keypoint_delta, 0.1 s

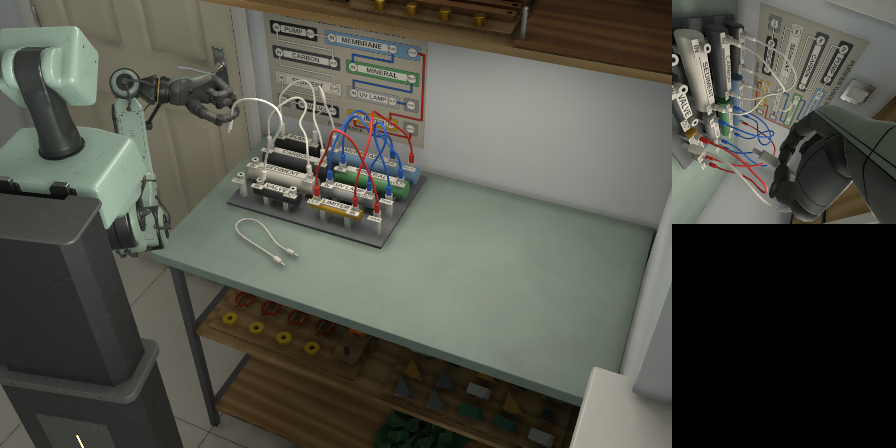R -283 935 1508, 81 31 -50, 52 0 85, 0, tips 25 46 130, 28 63 131, 8 54 76, -14 52 67. Base. Camera 1249, -3 65 76, 100 4 0

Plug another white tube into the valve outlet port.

R500500500t498512493i499489493m500500500r500500500 B500500500
